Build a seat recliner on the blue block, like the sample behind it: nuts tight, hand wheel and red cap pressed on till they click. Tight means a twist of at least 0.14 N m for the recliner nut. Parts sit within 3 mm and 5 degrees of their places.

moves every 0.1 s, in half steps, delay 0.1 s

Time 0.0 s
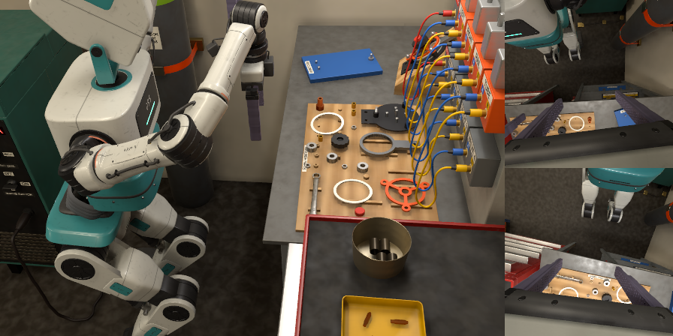C541 R490691509500600500506500600128e457658450 L478669591500600500506500600128e423630632

hold
R499498497
R497494491498500499500
R491486477495498497500e481478485
R484478463493498496500e466462475
R476470450492498497500e453456469
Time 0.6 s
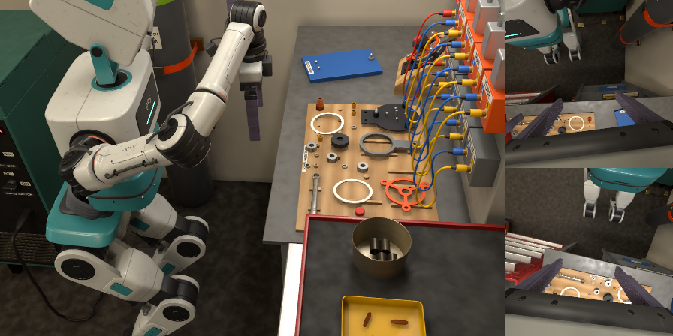C541 R489690506501600498505502600128e455656449 L478669591500600500506500600128e423630632

R471466440492500497500e442452464
R463464432494500498500e432450457
R453464430496500499500e425454455
R446466430497502501500e419460456
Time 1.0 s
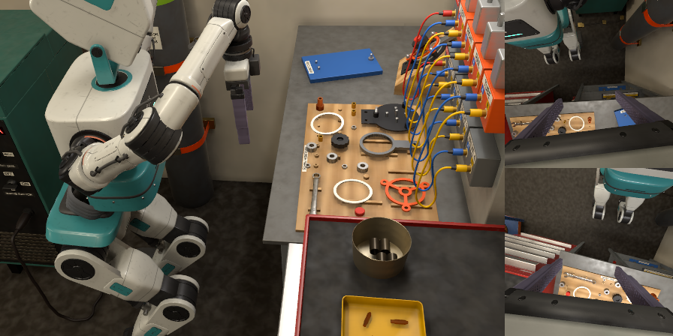C541 R482682491504600493505507600128e438643437 L478668591500600500506500600128e423630632

R444470436501502503500e417468459
R443476445504502505500e421476464
R446484455507502504500e428486467
R454488465509500504500e440494472
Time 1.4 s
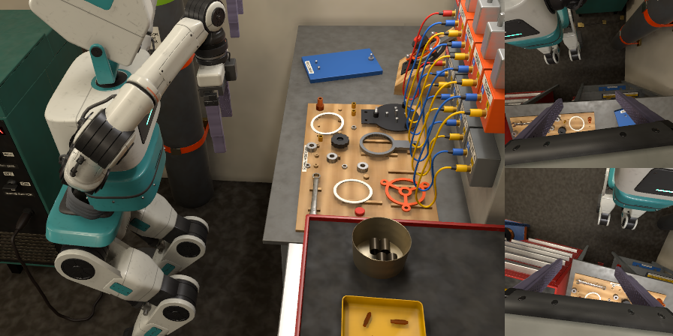C541 R471676479503600494506506600128e424638430 L478669591500600500506500600128e423630632

R463492476507500504500e454498479
R476496486505500503500e470498487
R488498492e484500494
hold
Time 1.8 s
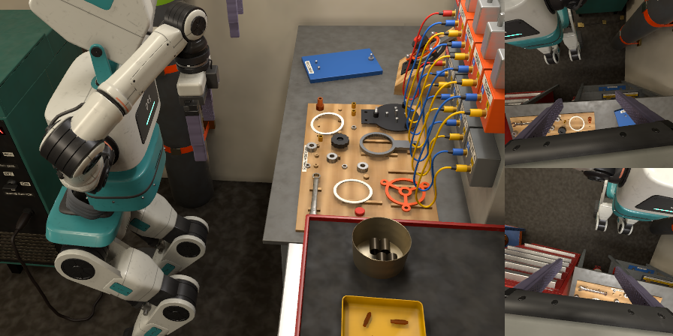C541 R462674473500600500506500600128e413637424 L478668591500600500506500600128e423630632

R500500500
hold
hold
R500498500 L500498500
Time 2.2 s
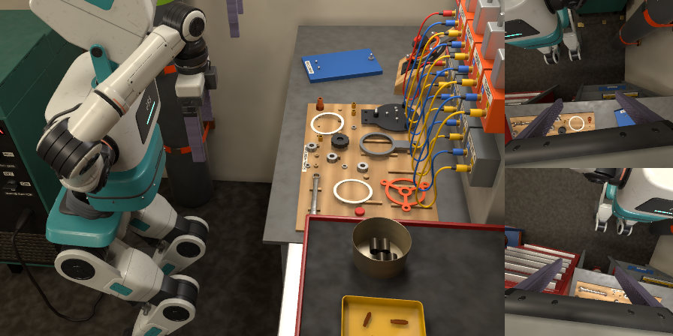C541 R462674472500600500506500600128e413637424 L478668591500600500506500600128e423630632

R500492500e500490500 L500492500e500490500
R500480500e500478500 L500480500e500478500
R500470500e501468498 L500470500e499468502
R500460500e500462500 L500460500e500462500
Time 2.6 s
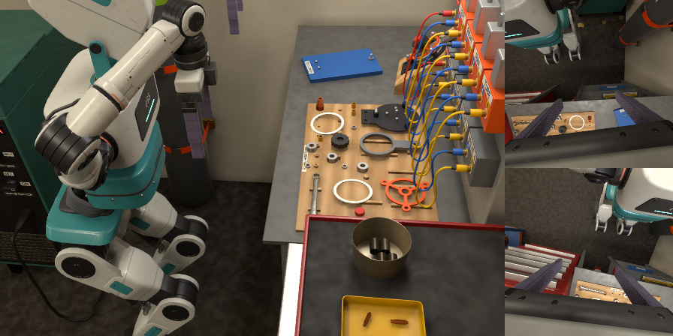C541 R462671472500600500506500600128e413635424 L478665591500600500506500600128e423628632

R500450500e501458503 L500450500e501458496
R500452500e501458503 L500452500e501458496
R500458500e500460500 L500458500e500460500
R500462500e500460500 L500462500e500460500
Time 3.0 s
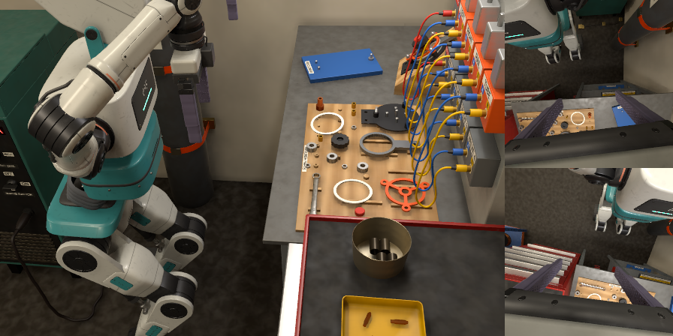C541 R462661472500600500506500600128e413626425 L478655591500600500506500600128e423619631

R500460500e500460500 L500462500e500460500
R500460500e500460500 L500460500e500460500
R500458500e500460500 L500458500e500460500
R500462500e500460500 L500460500e500460500
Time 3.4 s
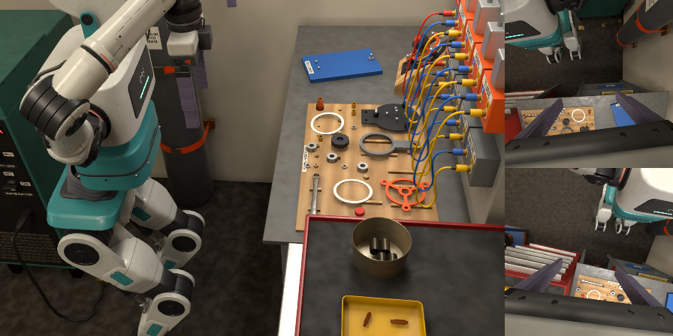C541 R462650472500600500506500600128e413615425 L478645591500600500506500600128e423607631

R500462500e500460500 L500462500e500460500
R500460500e500460500 L500462500e500460500
R500460500e500460500 L500460500e500460500
R500460500e500460500 L500460500e500460500
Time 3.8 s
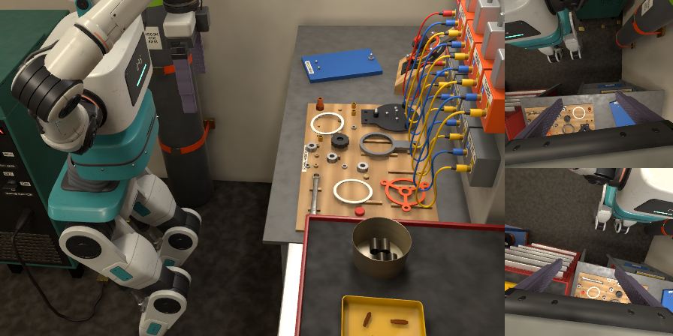C541 R462643472500600500506500600128e413608425 L478637591500600500506500600128e423601631

R500460500e500460500 L500460500e500460500
R500460500e500460500 L500460500e500460500
R500462500e500460500 L500462500e500460500
R500466500e499462497 L500464500e501462503
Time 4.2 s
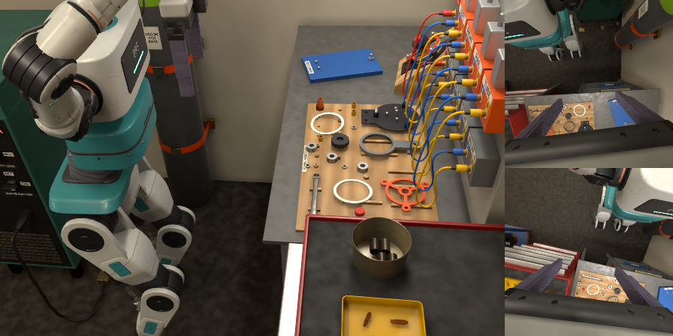C541 R462634472500600500506500600128e413599425 L478628591500600500506500600128e423592631

R500472500e499464494 L500472500e500464507
R500484500e501476496 L500484500e499476504
R500494500
hold
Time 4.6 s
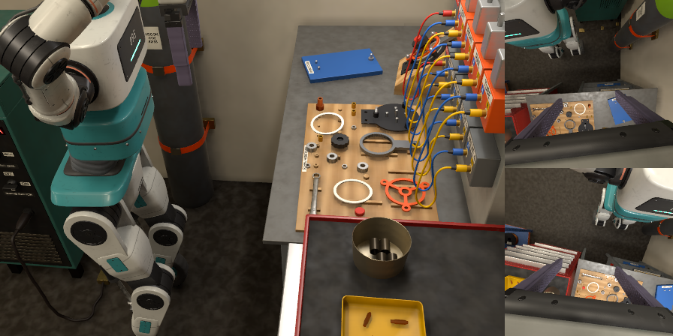C541 R462629472500600500506500600128e413592424 L478623591500600500506500600128e422584632

hold
hold
B501500499
R500500500 B504500491
B508500479
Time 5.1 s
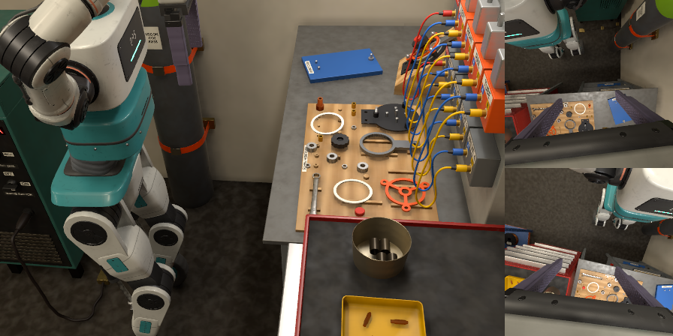C541 R462629472500600500507500600128e412592424 L479623590500600500507500600128e424584632

B514500466
L502500497 B519499454
R501500498 L504500498 B523499444
R499500497 L502500497 B526498437
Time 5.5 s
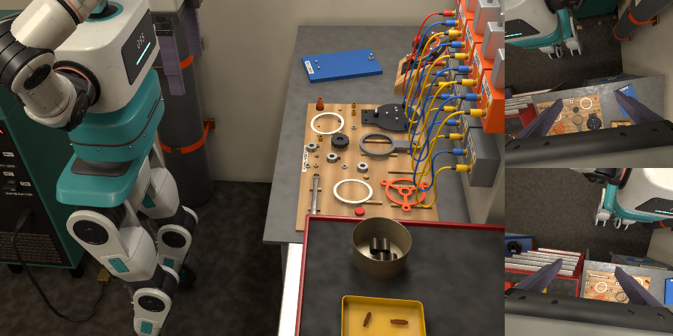C541 R461629463500600500518500598128e408592421 L491623578500600500518500598128e438584627

B529498431
B530498428
L501500498 B530498427
B530498428
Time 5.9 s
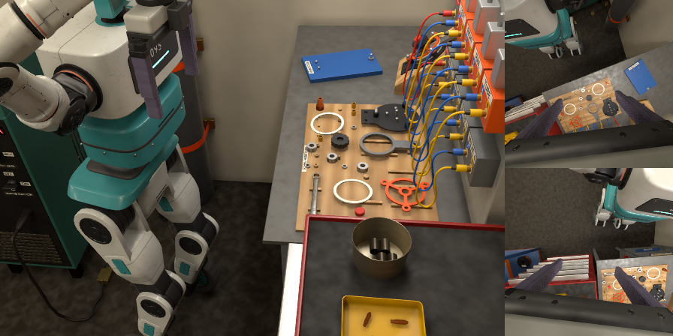C541 R456629445500600500539500592128e395592416 L511623551500600500539500592128e468584611

R498500499 B528498432
B525499438
B522499446
B518499456
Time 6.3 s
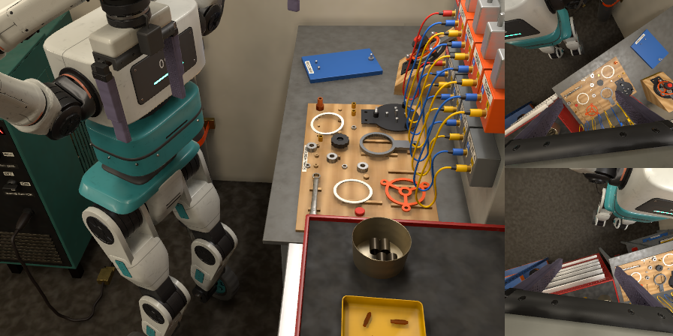C541 R448629430500600500557500582128e383592414 L524623522500600500557500582128e495584589

B513499468
B508500481
R501498503 L499500504
R502498504
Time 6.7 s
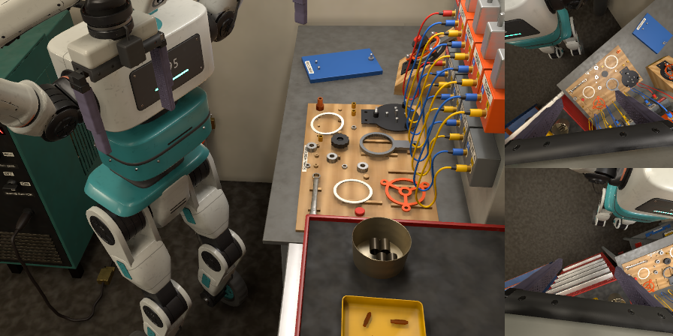C541 R444629424500600500564500577128e376592414 L527623510500600500564500577128e506584576

L499498504
hold
hold
hold
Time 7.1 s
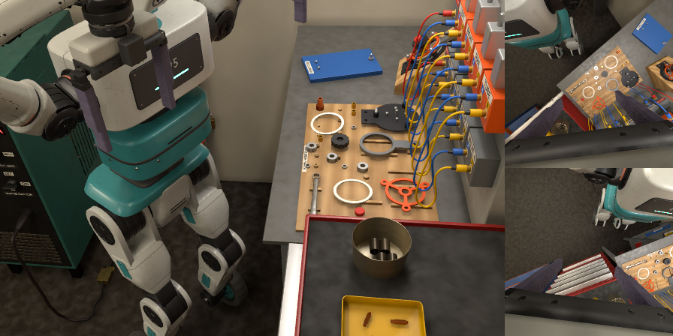C541 R444629425500600500564500577128e377592414 L527623511500600500563500577128e506584577

hold
hold
L503498502500498500500
L512496511498496499500
L522494522496492495500
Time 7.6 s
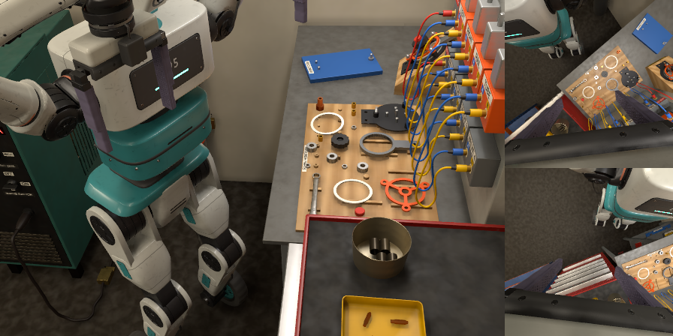C541 R444629425500600500564500577128e377592414 L527623511500600500563500578128e506584577

L532490535494486494500e489502531
L540486548494482494500e486504539
L548486558493480493500e489510545
L556488571491476492500e486514553
